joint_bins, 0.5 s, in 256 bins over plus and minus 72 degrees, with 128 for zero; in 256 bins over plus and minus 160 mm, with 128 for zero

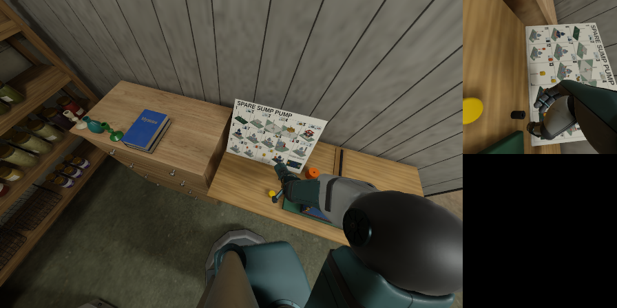R joints -71 35 128 -28 -40, 233 471 919, 44 9 -89, -21 98 0, 30, tips 15 25 124, 23 69 125, 6 69 125. Torso joints 703. Base. Head 83 62. Camera -53 236 1635, 6 47 -88, 99 -12 0

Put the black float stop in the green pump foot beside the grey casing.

128 140 125 119 128 78 128 128 128 128 128 128 128 128 128 128 128 128 128 128 128
